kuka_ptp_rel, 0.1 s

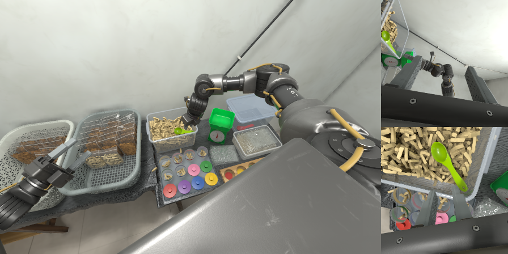R joints 72 43 -91 99 -64 -22 -50, 547 -274 221, 24 11 -96, 17 -98 -7, 26. L joints 10 21 10 115 -66 3 133, 511 165 412, 50 -86 0, 0 0 100, 75. Torso joints 900. Base. Head -30 52. Camera 115 -39 839, 53 -31 -79, -50 -87 0

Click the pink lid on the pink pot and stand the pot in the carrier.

R: PTP_REL {A1 1.39, A2 -2.73, A3 -2.05, A4 1.40, A5 -2.70, A6 1.38, A7 7.60}
L: PTP_REL {A1 0.00, A2 -0.01, A3 0.00, A4 0.08, A5 0.00, A6 -0.05, A7 0.06}
